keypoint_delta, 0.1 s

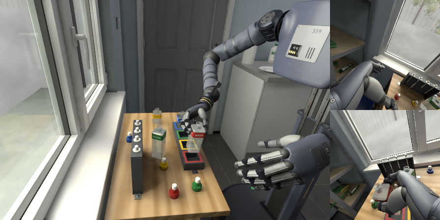R 138 393 631, 6 50 -86, -99 -7 -11, 44, tips 15 15 124, 24 75 125, 6 75 125, -10 43 56, -22 41 51. L 207 270 338, -58 57 58, 71 0 71, 96, tips 15 12 123, 21 -106 124, 4 -106 125, -13 -107 122, -28 -104 102. Camera 556, 2 44 90, 100 -3 0

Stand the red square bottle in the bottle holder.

R500519499486498498515500501t501514498i499492499m500494498r500500500l500500500 L500500500500500501500500501
